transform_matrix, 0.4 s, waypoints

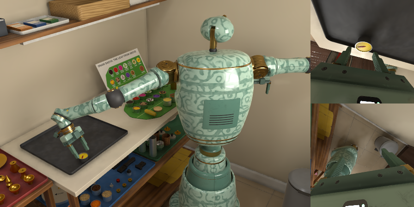R 339 -389 92, 0 0 -100, 0 -100 0, 110. L -122 696 56, -27 -41 -87, 84 -55 0, 64. Base. Camera -1391 404 994, 88 -6 -47, -8 -100 -3
right matrix: 1.000 0.000 -0.004 0.339 0.000 -1.000 0.002 -0.389 -0.004 -0.002 -1.000 0.092; gripper: 0.110
left matrix: 0.473 0.838 -0.272 -0.122 0.729 -0.546 -0.413 0.696 -0.494 -0.003 -0.869 0.056; gripper: 0.064
base: 0.000 0.000 0.000

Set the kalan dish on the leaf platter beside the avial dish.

right matrix: 1.000 0.000 -0.004 0.339 0.000 -1.000 0.001 -0.389 -0.004 -0.001 -1.000 0.092
left matrix: 0.477 0.833 -0.279 -0.121 0.728 -0.553 -0.405 0.697 -0.492 -0.010 -0.870 0.032
